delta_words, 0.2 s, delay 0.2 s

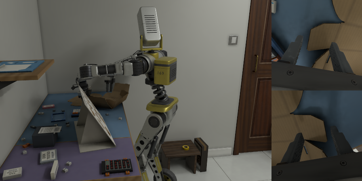R -239 640 2114, -9 98 -20, 38 22 90, 54. L -373 640 1798, 9 97 21, 39 -22 89, 54. Base. Camera 685, 0 29 96, 100 1 0

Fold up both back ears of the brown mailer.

R right 1 down 23 away 1 tipaway 0 close 6 L right 1 down 24 away 5 tipnear 1 close 6 B500500500
